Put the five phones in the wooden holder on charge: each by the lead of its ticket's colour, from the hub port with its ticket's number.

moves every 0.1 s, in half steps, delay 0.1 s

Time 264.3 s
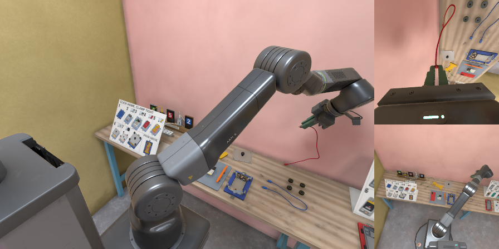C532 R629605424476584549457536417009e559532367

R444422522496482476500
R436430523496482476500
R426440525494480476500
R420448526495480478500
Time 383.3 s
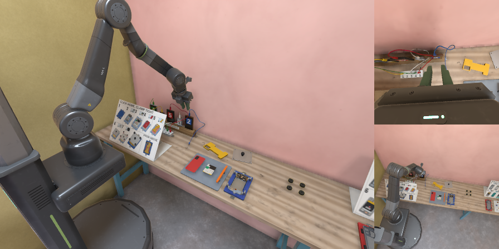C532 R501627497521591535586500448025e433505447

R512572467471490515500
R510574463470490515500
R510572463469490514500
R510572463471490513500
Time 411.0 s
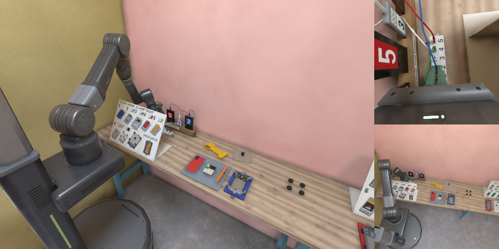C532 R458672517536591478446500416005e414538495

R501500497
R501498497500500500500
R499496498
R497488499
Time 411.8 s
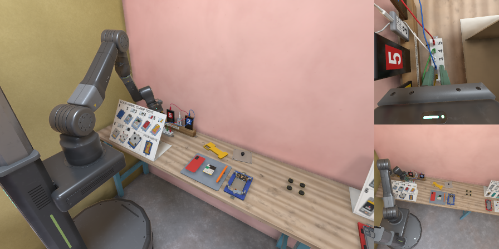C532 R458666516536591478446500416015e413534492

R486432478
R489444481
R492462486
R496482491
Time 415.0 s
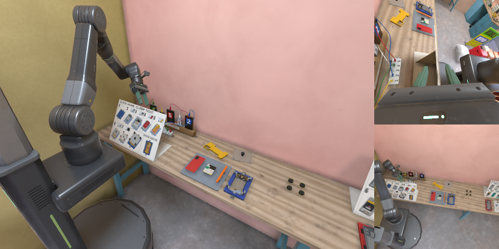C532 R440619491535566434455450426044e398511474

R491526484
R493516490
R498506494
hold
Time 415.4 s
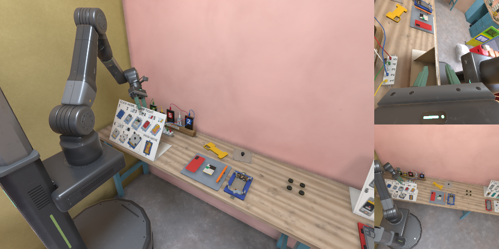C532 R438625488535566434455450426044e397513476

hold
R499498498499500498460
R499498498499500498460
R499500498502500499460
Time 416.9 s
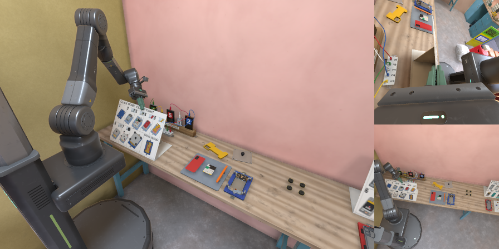C532 R439625489535566433454450426002e397513477

R514498522
R515498524
R517498523501502502500
R516498521
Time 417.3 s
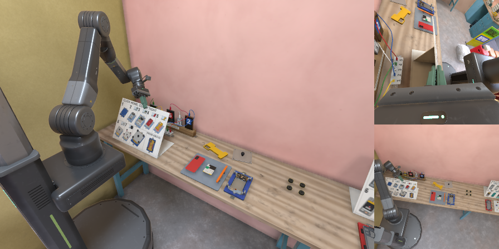C532 R442625495535566433454450427002e399515479

R514500522
R513498520
R511498515
R508498508
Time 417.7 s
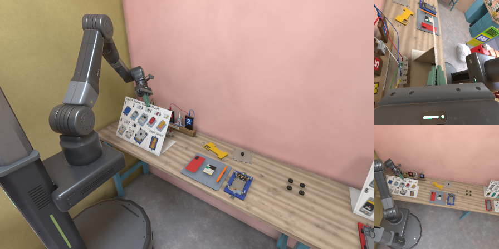C532 R445625500534566433453450427002e401518482

hold
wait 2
R499500498502500499522
hold
hold
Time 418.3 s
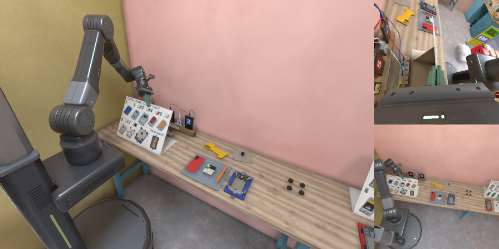C532 R445625501534566433453450427002e402519482

hold
hold
hold
R503492501
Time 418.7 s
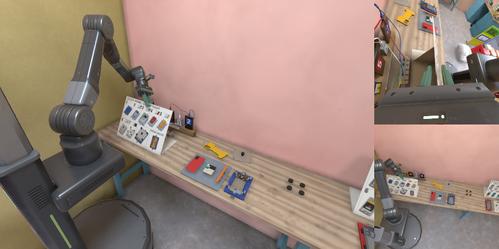C532 R445625501534566434453451427024e401519482

R505480507
R511466515
R517450523
R516446521
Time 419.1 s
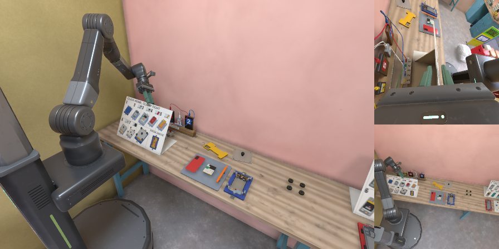C532 R447619503534566434453451427024e402518481

R512458517
R507476510
R503490503
hold
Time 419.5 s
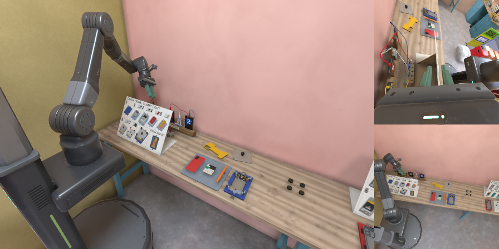C532 R449612507534567434453451426024e403516479

hold
hold
R499486498
R499466498500500500540
R500442496500500500540
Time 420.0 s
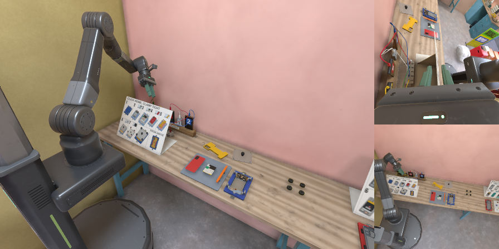C532 R449611507534566434453451427024e403516479

R498420490500500500540
R491408484500500500540
R485404476500500500540
R482406469500500500540
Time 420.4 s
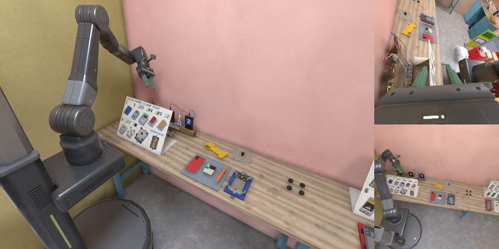C532 R448592505534567434454451426064e400506467

R481412467500500500540
R484434474498500501533
R490458482
R496480491
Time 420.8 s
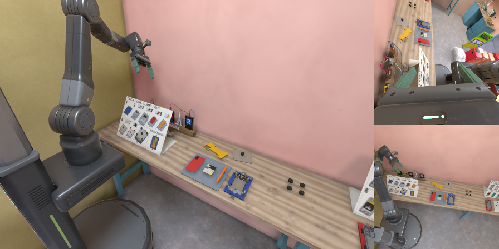C532 R445577500534567434454451426110e398501459

hold
hold
hold
hold
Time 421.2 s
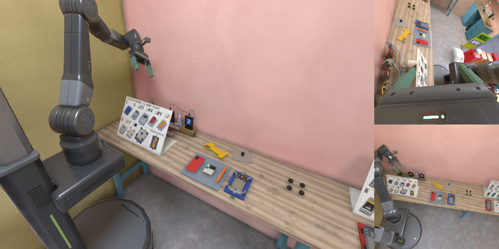C532 R444574499534566433454450427110e397500457

hold
hold
hold
hold
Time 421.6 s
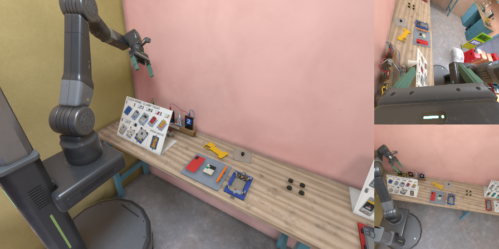C532 R444574499534566433454450427110e397500458

hold
hold
hold
hold
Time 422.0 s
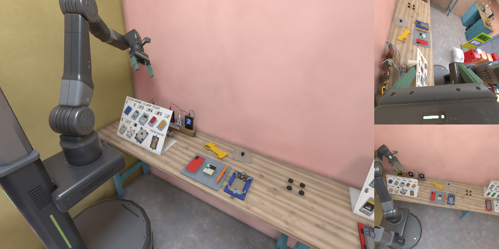C532 R444574499534566433454450427110e397500458

done
